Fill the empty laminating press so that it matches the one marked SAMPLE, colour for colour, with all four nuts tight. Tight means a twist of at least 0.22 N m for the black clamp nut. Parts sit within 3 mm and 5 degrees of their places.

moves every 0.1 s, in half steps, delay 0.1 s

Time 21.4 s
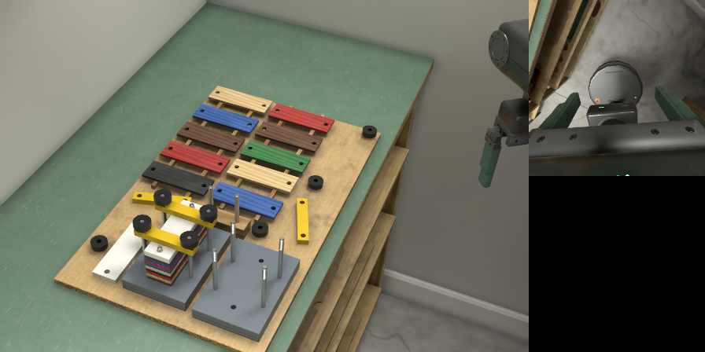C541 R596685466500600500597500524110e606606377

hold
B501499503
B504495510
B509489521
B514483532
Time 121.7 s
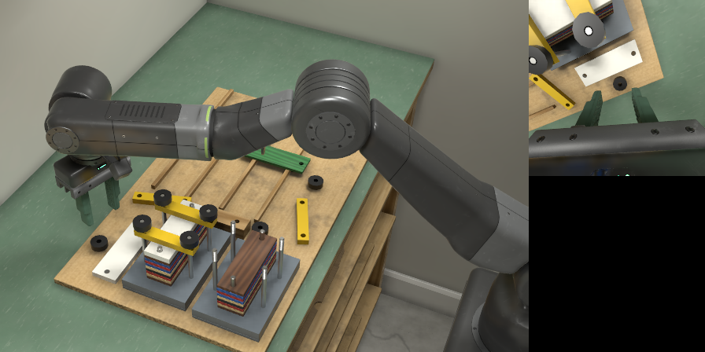C541 R434730483501600500436500423043e521655459

R499528502
R502510501
hold
hold
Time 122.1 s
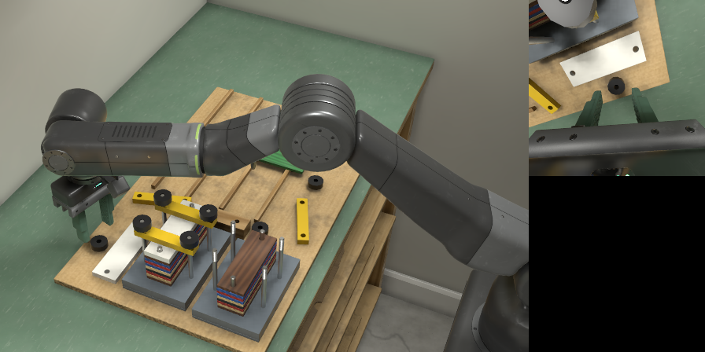C541 R433736484500600500437500422043e520657460

hold
hold
R504512500500490500500
R505526498500484500500
R504538500500488500500
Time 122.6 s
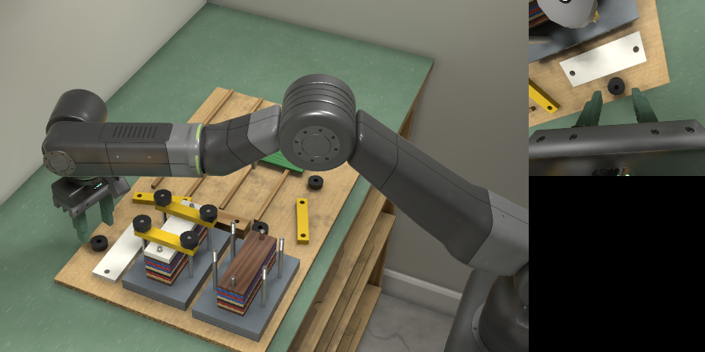C541 R433738484500600500441500419043e520657460

R504538500
R504528502
R502516501500500500474
R502506501
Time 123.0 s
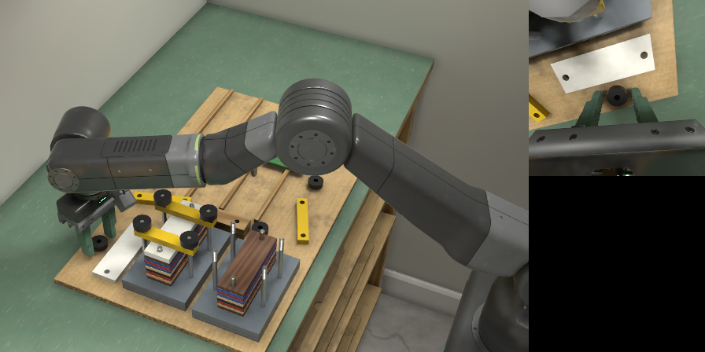C541 R433745484500600500443500418043e519659460

hold
hold
R503494499
R503476499
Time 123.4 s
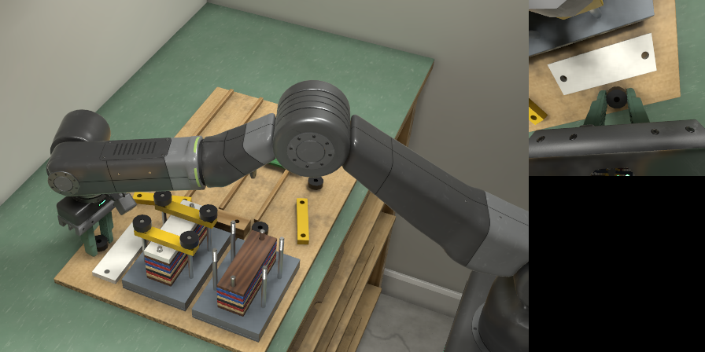C541 R433746484500600500443500418028e519659460

R504458505500506500500
R512456525500540500500
R521470546500580500500
R524488559500604500500
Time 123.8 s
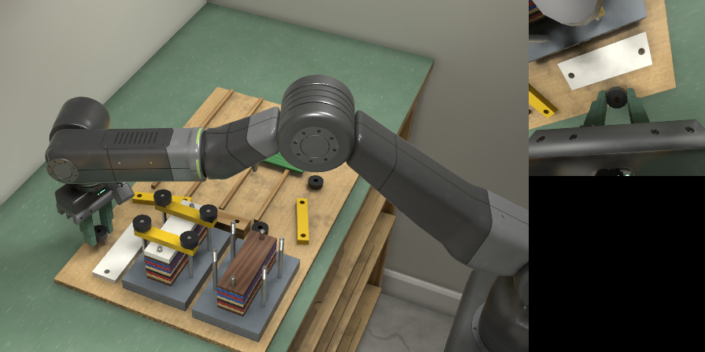C541 R435739487500600500428500430028e521656462

R526502565500610500500
R528514566500612500500
R525516562502610501500
R521518548502586501500
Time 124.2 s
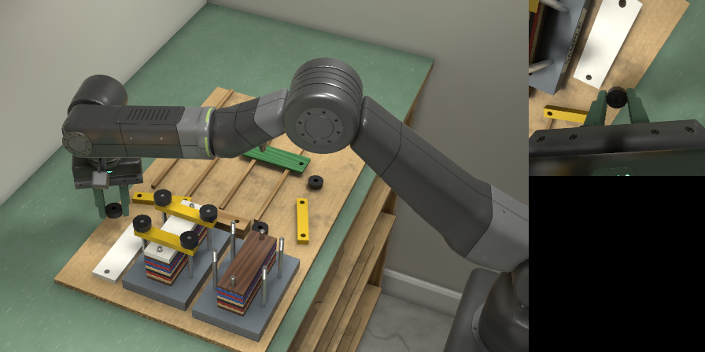C541 R440740500500600500400500504028e523654469

R514518533500558500500
R507512516500530500500
R504504505
hold
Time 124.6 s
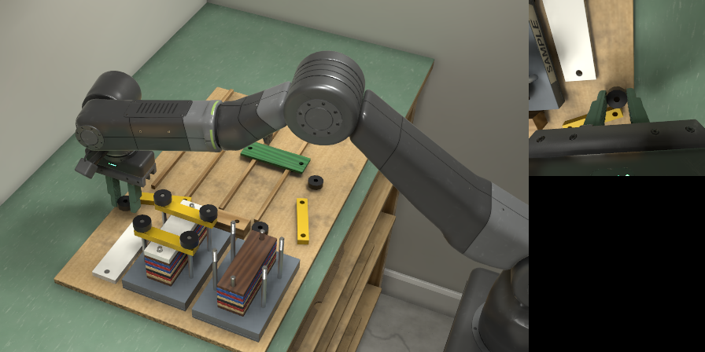C541 R442743506500600500408500540028e523655471

hold
R502506501
R502512501
R503512499
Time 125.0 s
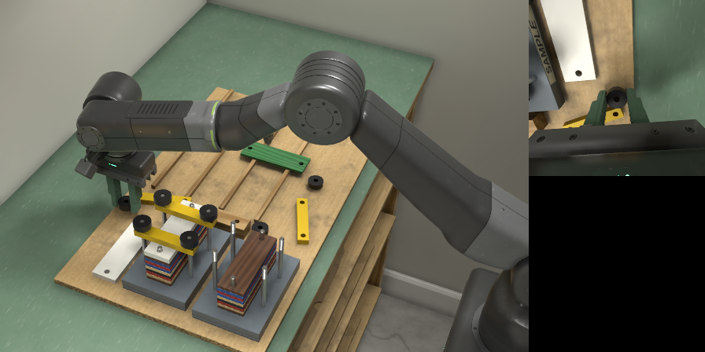C541 R442744506500600500408500540028e523656471

R501508498500500500515
hold
hold
hold
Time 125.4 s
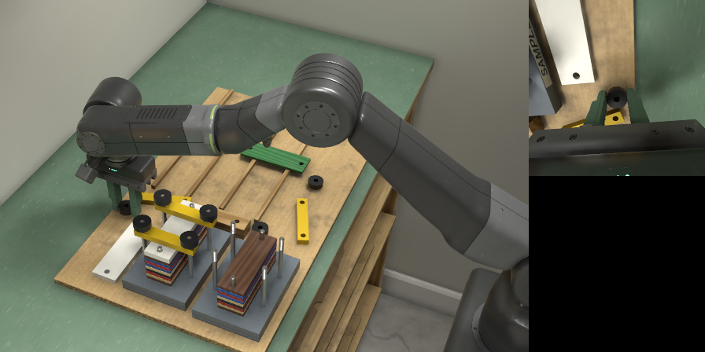C541 R442746506500600500408500540028e522656471

hold
hold
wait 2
R502482501
R502466496500500500540
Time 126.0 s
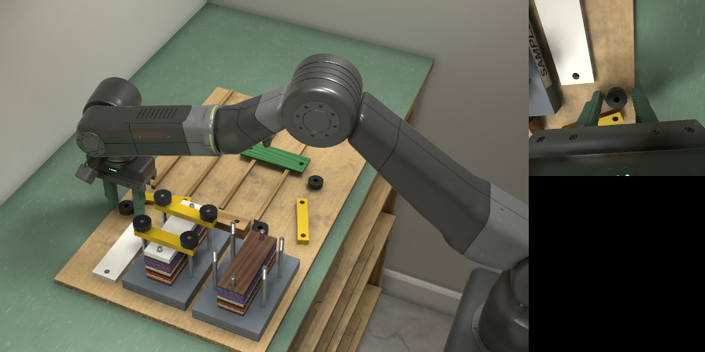C541 R442746506500600500408500540043e522656471

R500450475500500500540
R496448450500500500540
R491466422500500500540
R488490409500500500540
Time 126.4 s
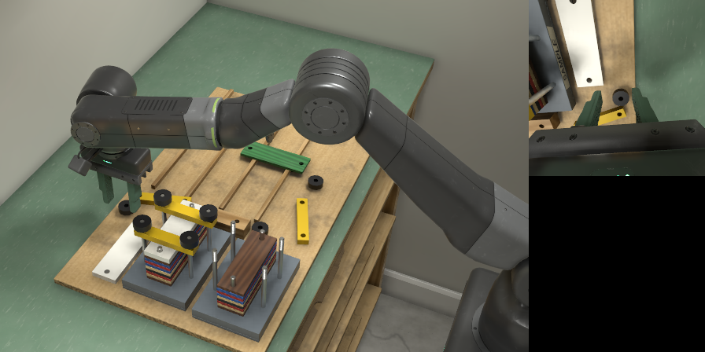C541 R441736499500600500408500540054e524652468

R490506426500500500532
R495508456
R501508482
R501502494
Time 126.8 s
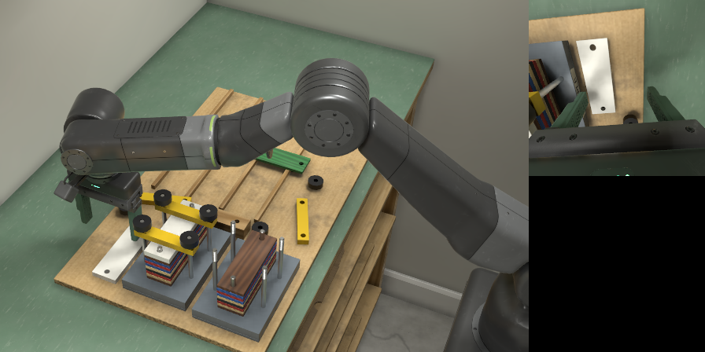C541 R439737485500600501408500540096e524651460

hold
hold
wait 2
R506506501
R510514499
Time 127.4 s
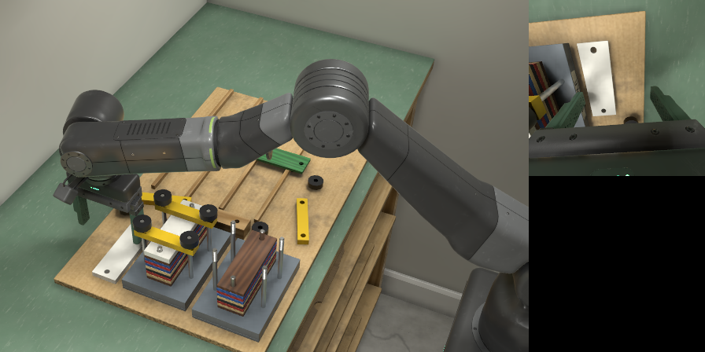C541 R439738485500600500408500540096e524651460

R508518498
R504520497
R503522499
R502522501
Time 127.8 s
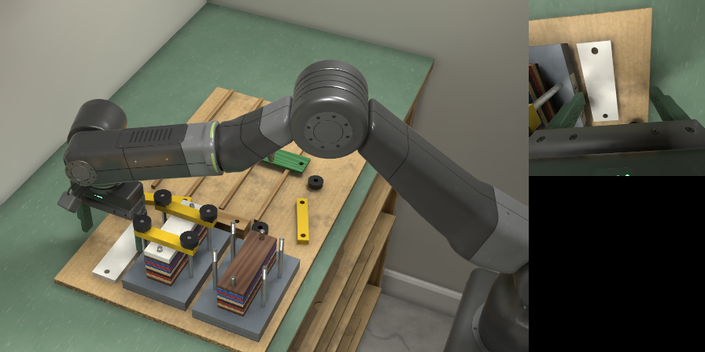C541 R440742485500600500408500540096e524651460

R504518502
R504512502500500500460
R502506501500500500460
R502502501500500500460
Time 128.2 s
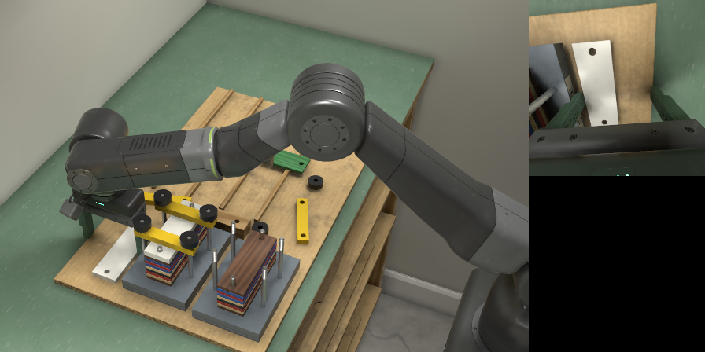C541 R440746485500600500408500540096e523653460

R502498501
R502496501499500502460
R502498501499500502462
hold
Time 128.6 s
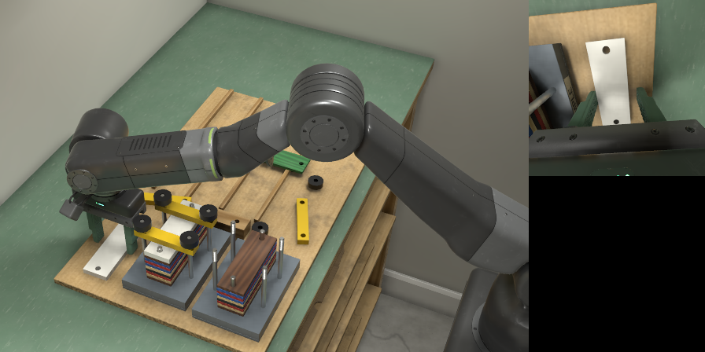C541 R440746485500600500408500540046e523653460

hold
R503496499
R503478499
R503454499
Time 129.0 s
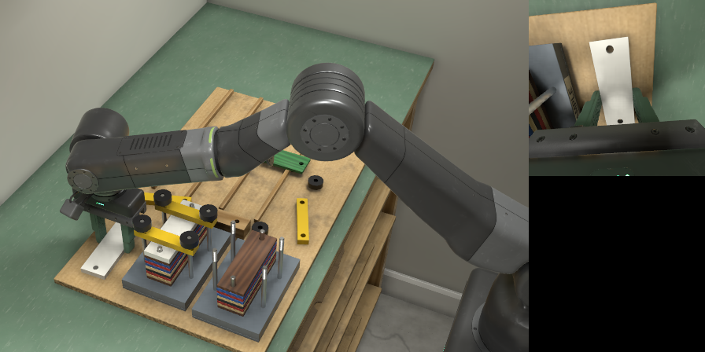C541 R440744485500600500408500540044e523652460

R502418501
R502388501
R505372498
R516374495
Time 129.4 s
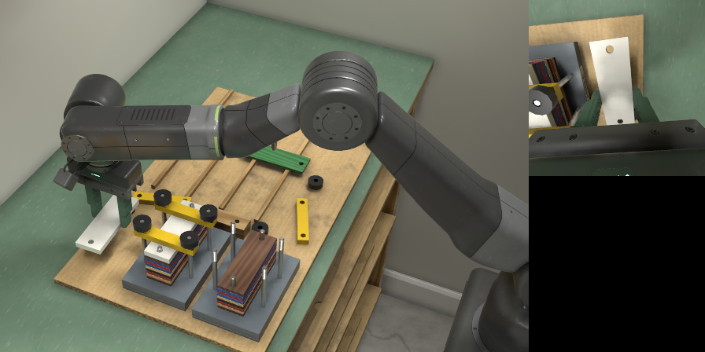C541 R440727485500600500408500540044e526648460

R548396483
R584424471
R611458461
R620486456
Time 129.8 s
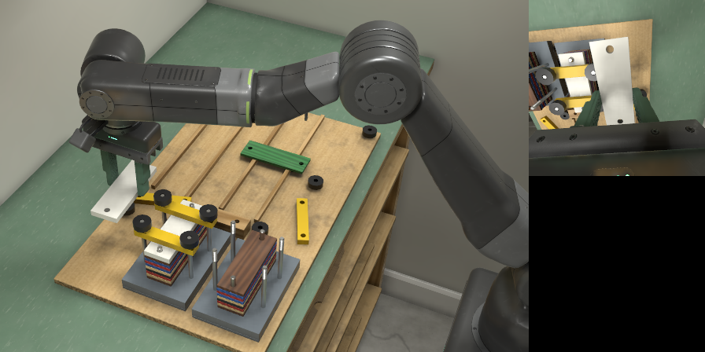C541 R452707480499600500408499540044e538635458

R624504454
R624512454
R624514454
R620514456
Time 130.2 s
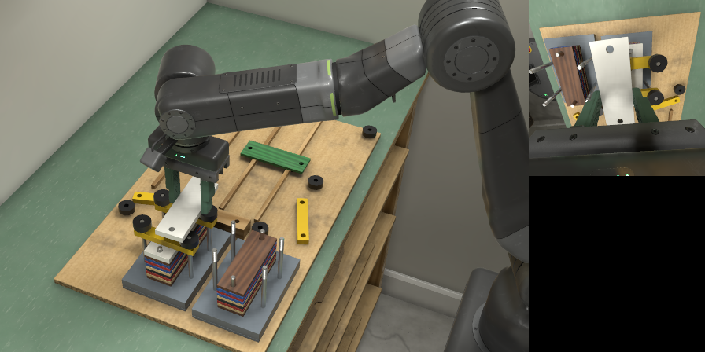C541 R478709471499600500408499540044e560619453

R604518464
R582524472501502498500
R545530484
R517532494
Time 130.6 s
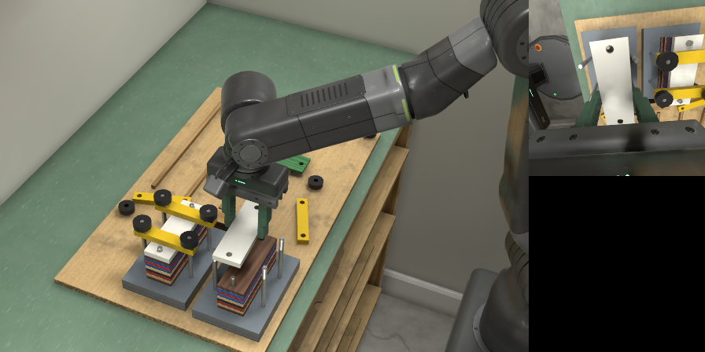C541 R498713463500600501409500541044e577611450

R503522499498500499500
hold
R502498501
hold
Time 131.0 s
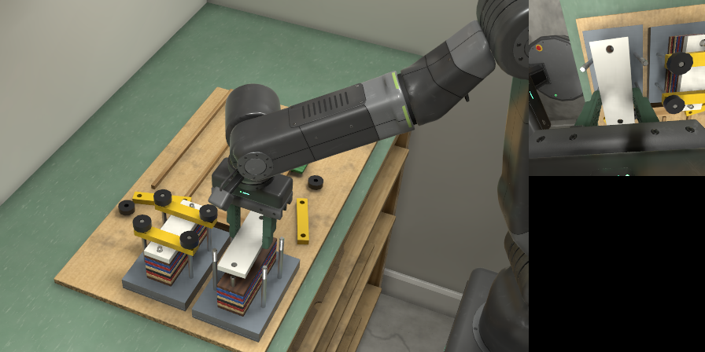C541 R498717463500600500409500541044e577611450

R502500501
R502504501500504500500
R501508503500506500500
R501518503500506500500
R502528501
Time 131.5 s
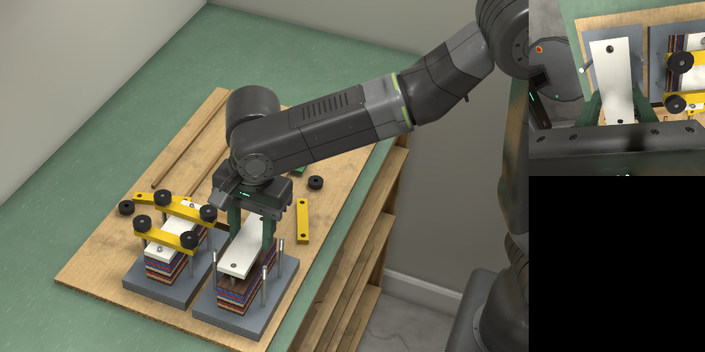C541 R498718463500600500410500543044e576612450

R503528499
R504524500
R504520502499498502500
R502518501500498500512
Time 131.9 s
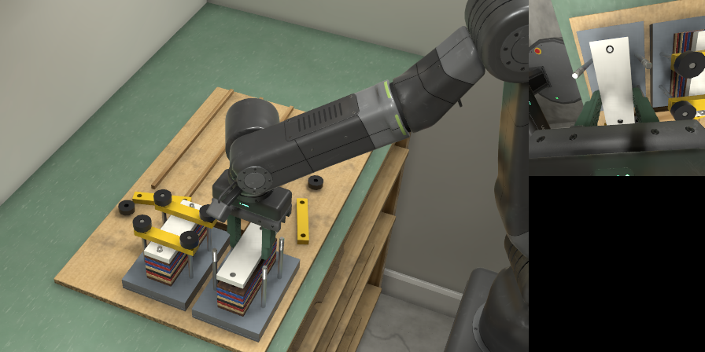C541 R498724463500600500410500544044e573613450

R502512501
hold
hold
hold
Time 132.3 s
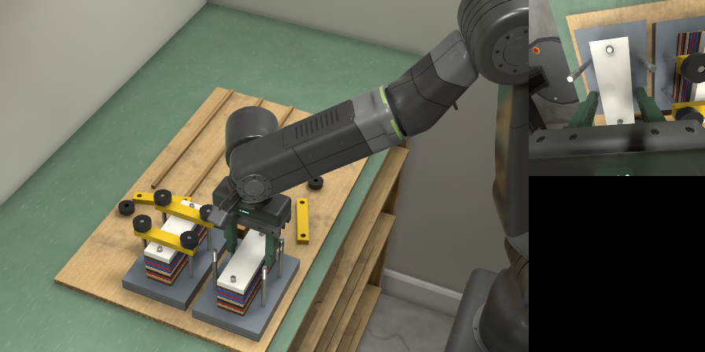C541 R498727463501600500410500543056e571613450

hold
R503476499
R502450501
R506418506499498502500
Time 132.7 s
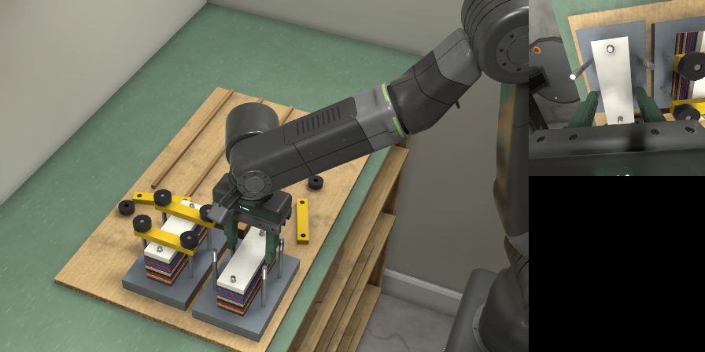C541 R498724463500600500410500543056e572613450

R513408518499492502478
R536458552500480500500
R557524584501470498500
R567564598501464498500
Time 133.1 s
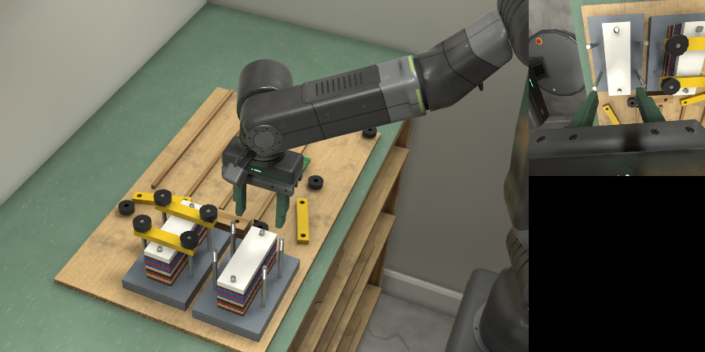C541 R503712471500600500406500534044e582610452

R568570597500464500500
R564576590500466500500
R558578582502468501500
R540568556502478501500
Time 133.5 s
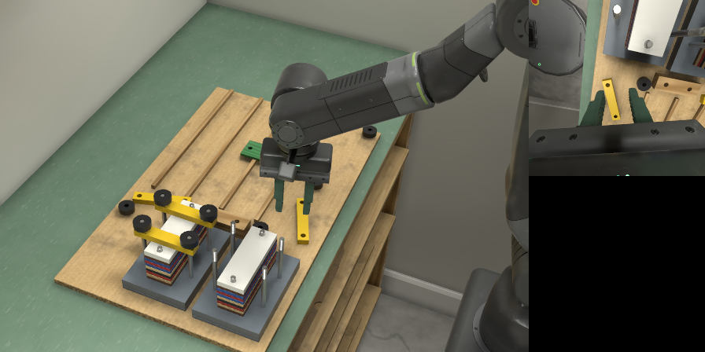C541 R518730492500600499400500506034e580611460

R522552530502488501500
R509528512
R505510503
hold
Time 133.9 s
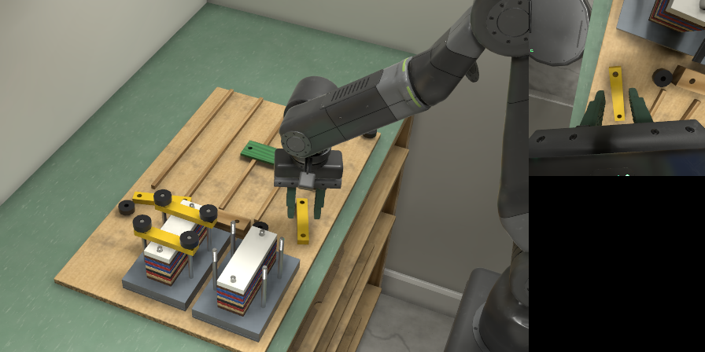C541 R521737497500600500400500501034e576612462

hold
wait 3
R498500499
hold
hold
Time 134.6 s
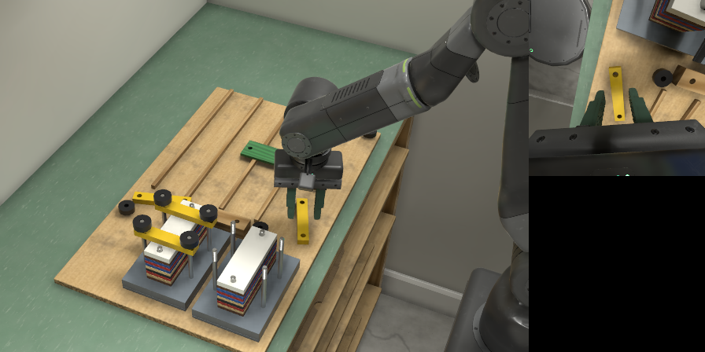C541 R521737497500600500400500501034e576612462

hold
R503512499
R503528499
R503538499
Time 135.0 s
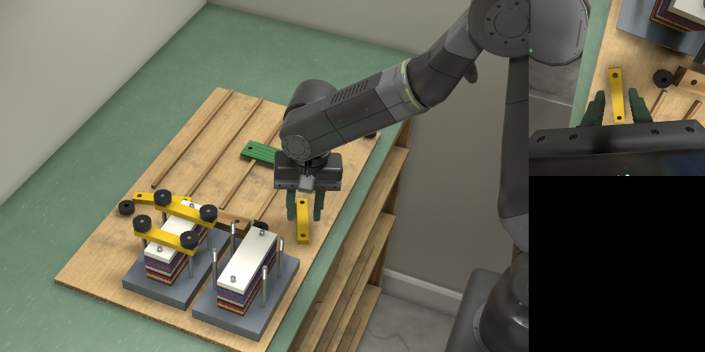C541 R521739496500600500400500501034e575612463

R501536498
R501526498
R503514499500500500475
R503504499
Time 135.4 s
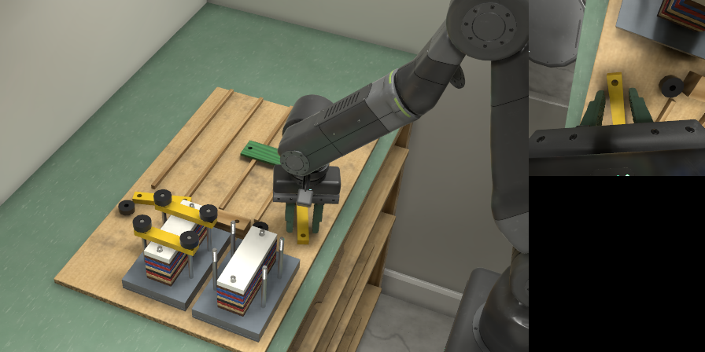C541 R521746496500600500400500501034e570615464

hold
hold
R500496500
R500480500
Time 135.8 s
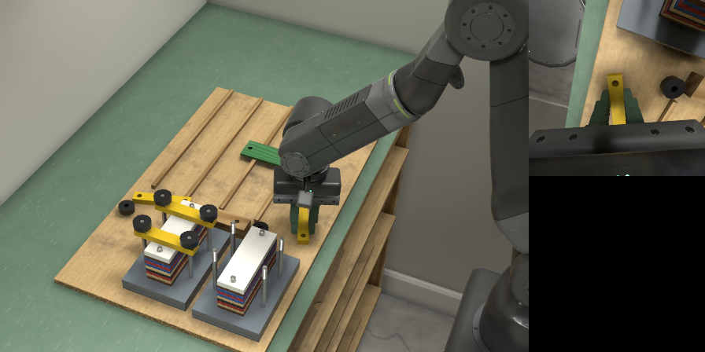C541 R521746496500600500400500501019e569615464

R501458498
R500424496500496500500
R496398486500490500500
R483394461500472500500
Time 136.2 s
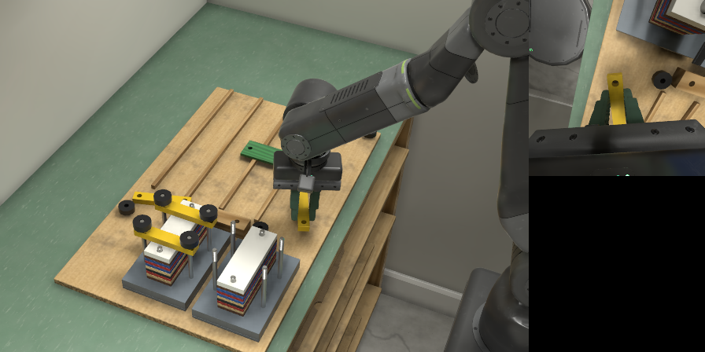C541 R520731495499600500400499498019e580611461

R470406433501452498500
R458426411501434498500
R450444400498426499500
R445460392498420499500
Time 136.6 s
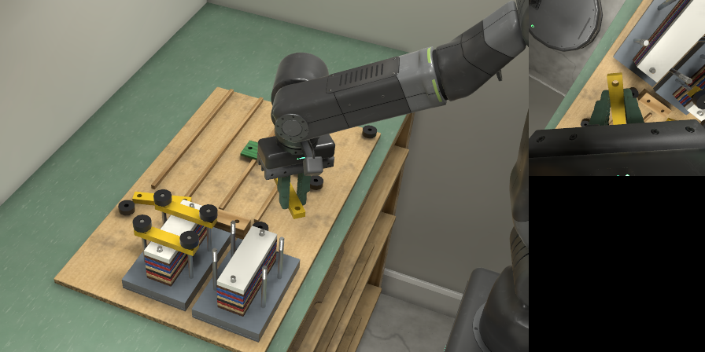C541 R513716481500600501408501462019e587608455

R446470390497418501500
R447484393497420501500
R451500402497428501500
R467518432500450500500
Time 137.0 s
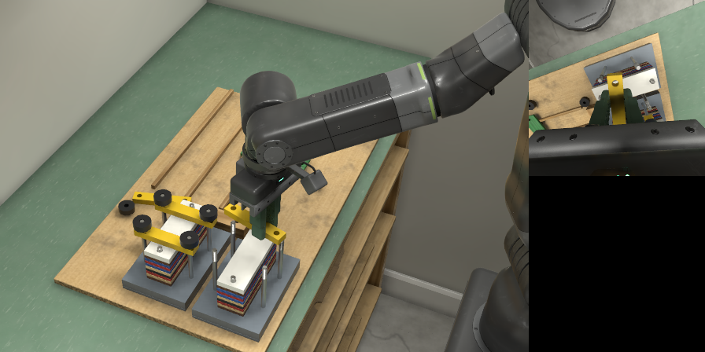C541 R501711456500600500449501414019e582610448

R484528464499472502500
R495520488
hold
R502500501500500500500
